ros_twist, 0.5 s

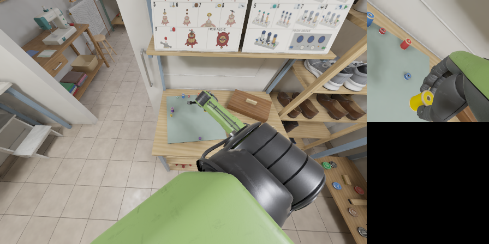R 435 -472 1008, -14 -15 -98, 63 -78 3, 20, tips 15 28 124, 24 64 125, 7 63 125, -10 41 60. Base. Camera 106 -41 1660, 43 -31 -85, -59 -81 0

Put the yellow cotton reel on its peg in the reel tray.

twist: {linear: {x: -0.002, y: -0.010, z: 0.002}, angular: {x: -0.01, y: 0.00, z: -0.04}}
gripper: {position: 0.006}
thumb: {thumb_x: 0.000, thumb_y: 0.000, thumb_z: 0.000}
index: {index_x: 0.000, index_y: 0.000, index_z: 0.000}
middle: {middle_x: 0.000, middle_y: 0.000, middle_z: 0.000}
ring: {ring_x: 0.000, ring_y: 0.000, ring_z: 0.000}
cmd_vel: {linear: {x: 0.000, y: 0.000}, angular: {z: -0.004}}
